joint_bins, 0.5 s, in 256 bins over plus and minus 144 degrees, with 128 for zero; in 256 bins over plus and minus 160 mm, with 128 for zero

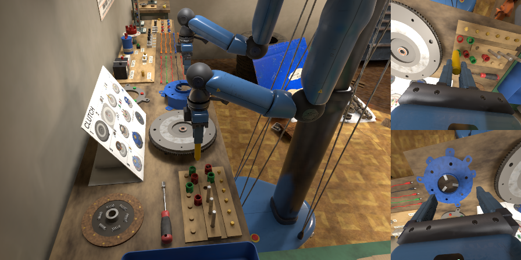R joints 22 -1 114 0 -113 -22, 394 -342 200, 0 0 -100, 0 100 0, 94. L joints -13 -4 114 -1 -109 14, 394 147 177, 0 1 -100, -2 100 1, 21. Torso joints 832. Base. Camera 478 808 742, -9 -78 -63, -99 10 1

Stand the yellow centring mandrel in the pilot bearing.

128 128 128 128 128 128 255 112 139 117 128 128 144 27 128 128 128 128
